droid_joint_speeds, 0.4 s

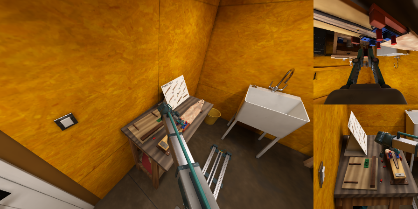R joints -52 90 145 145 -46 -102 -79, 609 450 122, 42 -60 -68, 82 57 0, 11. Torso joints 646. Base. Camera 20 226 788, 60 51 -62, 65 -76 0

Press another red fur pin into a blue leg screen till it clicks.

[0.00, -0.05, -0.002, -0.002, 0.00, 0.05, 0.02, 1.00, 0.000, 0.000, 0.000, 0.000]
